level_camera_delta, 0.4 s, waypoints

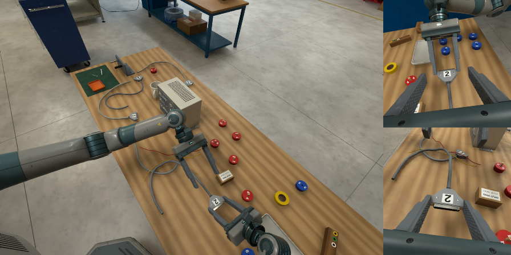R 141 774 226, -45 62 64, 82 0 58, 69. L 83 675 299, 47 57 -67, -82 0 -57, 90. Camera 878, 3 77 63, 100 -4 0

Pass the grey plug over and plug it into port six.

R500486500501500501490 L500500500
